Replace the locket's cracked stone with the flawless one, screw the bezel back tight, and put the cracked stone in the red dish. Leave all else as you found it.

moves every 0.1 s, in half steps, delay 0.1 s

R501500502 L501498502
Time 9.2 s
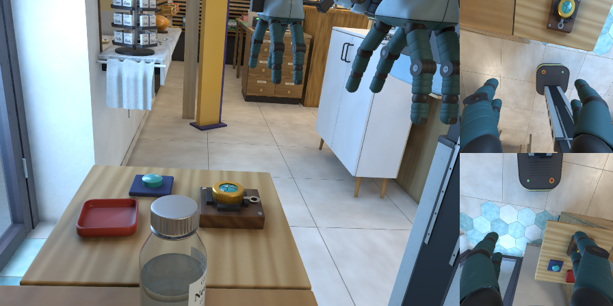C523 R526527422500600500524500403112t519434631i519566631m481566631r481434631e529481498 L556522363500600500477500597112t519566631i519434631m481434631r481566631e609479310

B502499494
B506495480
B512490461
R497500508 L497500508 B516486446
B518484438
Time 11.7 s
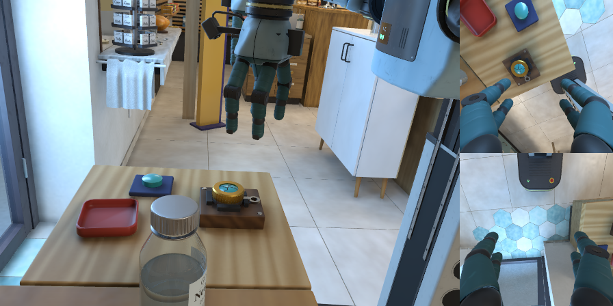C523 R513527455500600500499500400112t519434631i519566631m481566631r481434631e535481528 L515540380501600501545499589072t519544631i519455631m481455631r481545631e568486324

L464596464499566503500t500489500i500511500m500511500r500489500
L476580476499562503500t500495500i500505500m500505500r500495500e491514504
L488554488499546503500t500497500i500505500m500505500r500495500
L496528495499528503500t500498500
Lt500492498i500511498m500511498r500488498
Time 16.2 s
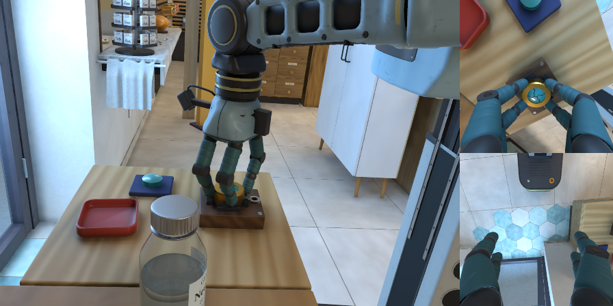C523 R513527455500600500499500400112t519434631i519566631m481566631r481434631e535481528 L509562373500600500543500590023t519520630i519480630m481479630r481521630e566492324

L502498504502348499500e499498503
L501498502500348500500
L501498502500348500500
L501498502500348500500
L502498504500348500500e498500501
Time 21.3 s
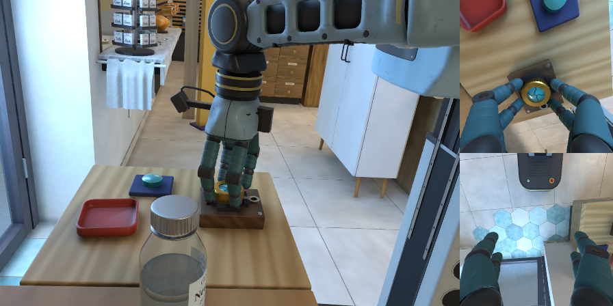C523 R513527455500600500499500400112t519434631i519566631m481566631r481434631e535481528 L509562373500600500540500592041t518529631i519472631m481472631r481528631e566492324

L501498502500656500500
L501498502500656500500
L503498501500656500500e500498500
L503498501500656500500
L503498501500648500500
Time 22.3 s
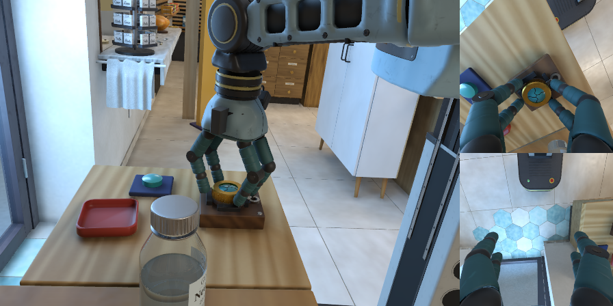C523 R513527455500600500499500400112t519434631i519566631m481566631r481434631e535481528 L508561373500600500585500447041t518529631i519472631m481472631r481528631e566492324

hold
hold
Lt500494500i500506500m500507500r500494500
L502500504t500488500i500512500m500513500r500488500
Lt500488500i500512500r500488500
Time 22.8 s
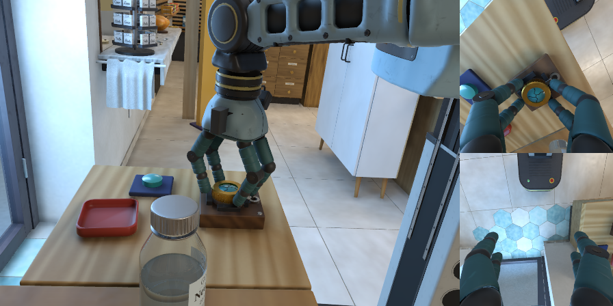C523 R513527455500600500499500400112t519434631i519566631m481566631r481434631e535481528 L509561373500600500584500446036t518526631i519474631m481474632r481526631e566492324

Lt500499500i500503499m500504499r500497499
Lt500497498i500507497m500510496r500491497
Lt500492496i500515494m500517493r500485494
L503500501t500490496i500516494m500518493r500483494
Lr500483494
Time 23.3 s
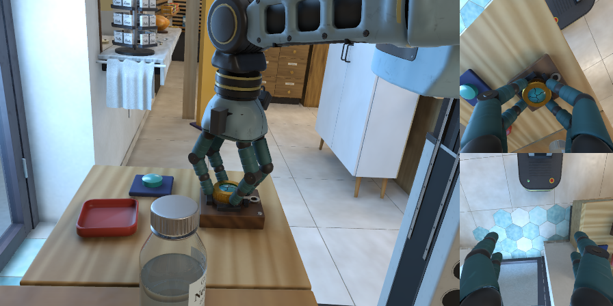C523 R513527455500600500499500400112t519434631i519566631m481566631r481434631e535481528 L509562373500600500584500446026t519522630i519480631m481479631r481522631e566492324

Lm500516494
Lt500495498i500509497m500511496r500489496
Lt500495499
hold
L501498502500492500500
L501498502500454500500
L501498502500410500500e495494504
L502498504500372500500
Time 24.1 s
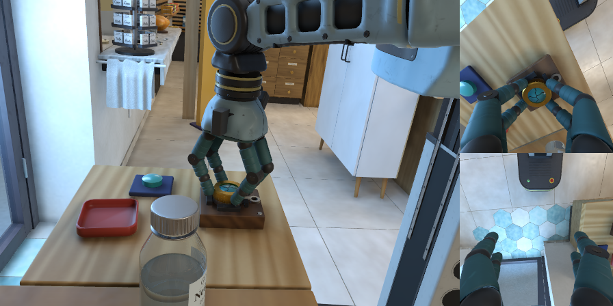C523 R513527455500600500499500400112t519434631i519566631m481566631r481434631e535481528 L509562373500600500589500455026t519522630i519479631m481479631r481523631e566492324

L503498503500354500500t500493498i500510497m500512496r500487496
L503498503500346500500t500492497i500512496m500514495r500485495
L503500503500344500500t500491497i500514495m500516494r500483494
L503498503500344500500
L503498503500344500500e497496503
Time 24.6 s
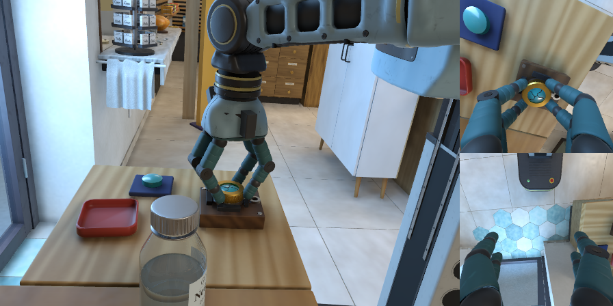C523 R513527455500600500499500400112t519434631i519566631m481566631r481434631e535481528 L509562373500600500588500548025t519521630i519479630m481479631r481522630e566492324

L502498504500344500500
L502498504501344502500
L502498504501344502500
L501498502500344500500
L501498502500342500500
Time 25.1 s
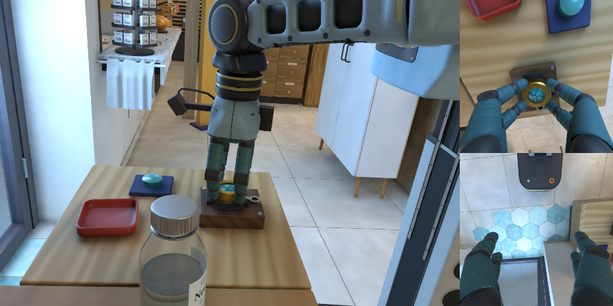C523 R513527455500600500499500400112t519434631i519566631m481566631r481434631e535482528 L509562373500600500503500600025t519521630i519479630m481479631r481522630e566492324

L502498504500342500500e496500502
L502498504500342500500
L502498504500344500500
L502498504500344500500e500498500
L501498502500344500500
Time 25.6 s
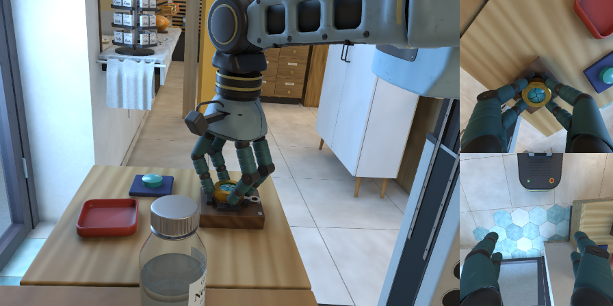C523 R513527455500600500499500400112t519434631i519566631m481566631r481434631e535481528 L509562373500600500415500553025t519521630i519479630m481479631r481522630e566492324

L501498502501344502500
L501500502501344502500
L502500504500344500500e497496503
L502500504502344499500
L501498502502344499500
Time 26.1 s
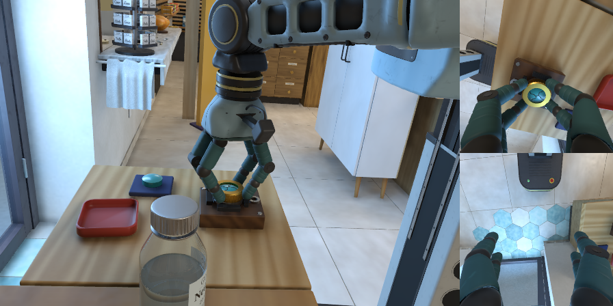C523 R513527455500600500499500400112t519434631i519566631m481566631r481434631e535481528 L509562373500600500411500454025t519521630i519480630m481479630r481522630e567493324

L501498502500342500500
L501498502500342500500
L501500502500342500500e498500501
L501500502500344500500
L503500501500352500500
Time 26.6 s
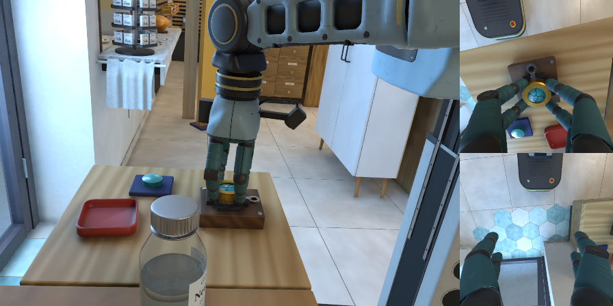C523 R513527455500600500499500400112t519434631i519566631m481566631r481434631e535481528 L509562373500600500496500400025t519521630i519480630m481479630r481522630e566493324

L503500501500390500500
hold
Lt499492498i501514495m501516495r501484495
Li501514495m501516495r501484495
Li501514495m501516495r501484495
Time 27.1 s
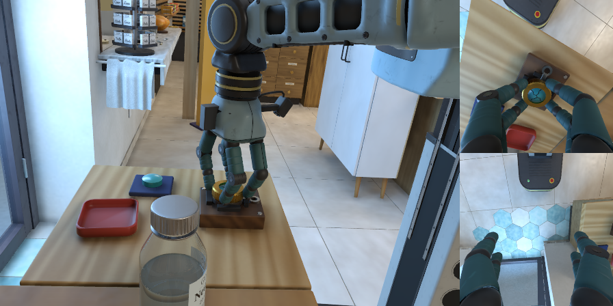C523 R513527455500600500499500400112t519434631i519566631m481566631r481434631e535481528 L509562373500600500551500414025t519521630i519480630m481479631r481522630e566493324

L502500504500498500500i501514495m501516494r501484494
Li501514495m501516494r501484494
Li501514495m501516494r501484494
Li501514496m501516495r501484495
Lt500494498i501510496m501512496r501488496
Lt500498499i500503499m500504499r500496499
L503500501500502500500t500501500i500499500m500499500r500501500
Lt500503500i500497500m500497500r500503500
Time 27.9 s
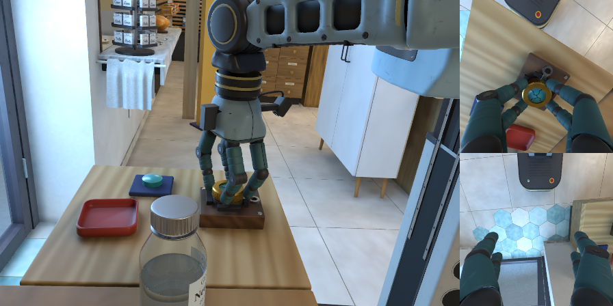C523 R513527455500600500499500400112t519434631i519566631m481566631r481434631e535481528 L509562373500600500552500415027t519522630i519479630m481479631r481523630e566493324

L503500501500510500500t500504500i500496500m500496500r500504500
L503500501500548500500
L501498502501592502500e499496503
L501496502501628502500i500497500m500497500
L502496504500646500500t500501501i500497501
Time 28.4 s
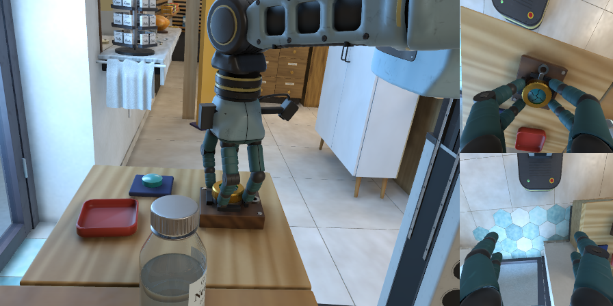C523 R513527455500600500499500400112t519434631i519566631m481566631r481434631e535481528 L509562373500600500527500404035t519526630i519475630m481474631r481527630e566493324

L503498503498652501500t500502501i500497501r500501501
L503498501498656501500
L503498501498656501500m500499500e499496503
L503498501498656501500i500499500
L501498502498656501500
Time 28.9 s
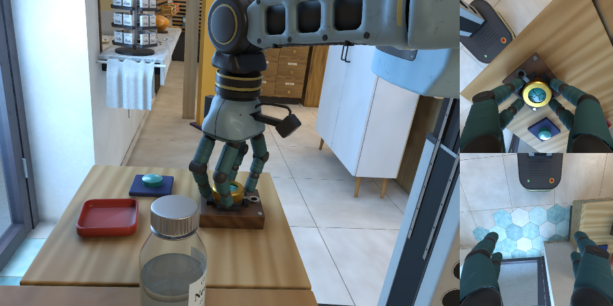C523 R513527455500600500499500400112t519434631i519566631m481566631r481434631e535481528 L509562373500600500432500426040t519528631i519472631m481472631r481528631e567493324

L501498502498656501500
L501498502500656500500
Re499502498 L503498501500656500500e498496501
L503498503500658500500
L503498503501658502500
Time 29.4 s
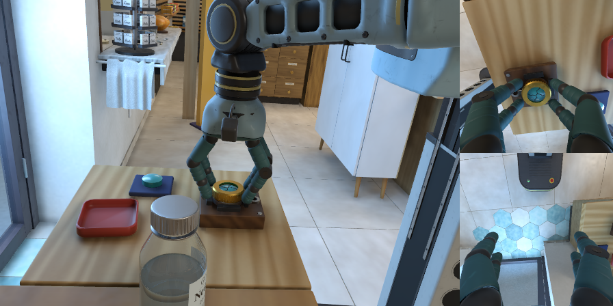C523 R513527455500600500499500400112t519434631i519566631m481566631r481434631e535481528 L509562373501600500402501521040t519528631i519472631m481472631r481528631e566493324

L503498503499656503500
L503498501499656503500
L503498501498656501500e499494503
L501498502500656500500
L501498502500656500500
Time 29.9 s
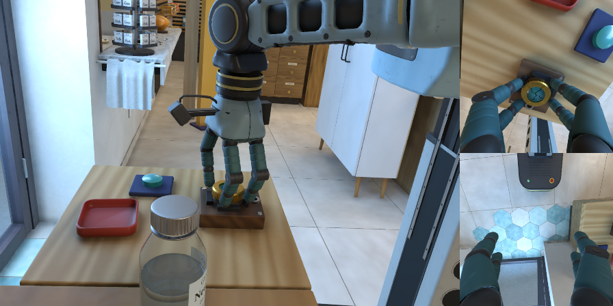C523 R513527455500600500499500400112t519434631i519566631m481566631r481434631e535481528 L509562373500600500469500595040t519528631i519472631m481472631r481528631e567492324

L501498502500656500500
L503498501498656501500
L503498501498656501500
L503498501498656501500e497496503
L501498502500656500500
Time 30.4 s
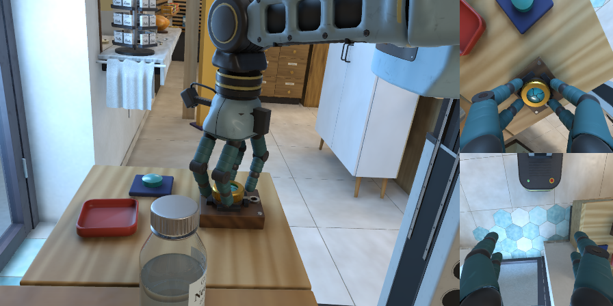C523 R513527455500600500499500400112t519434631i519566631m481566631r481434631e535481528 L509561373500600500566500575040t519528631i519472631m481472631r481528631e566492324

L501498502500656500500
L503498501500656500500
L503498501500656500500
L503498501500650500500e498498501
L501498502500612500500
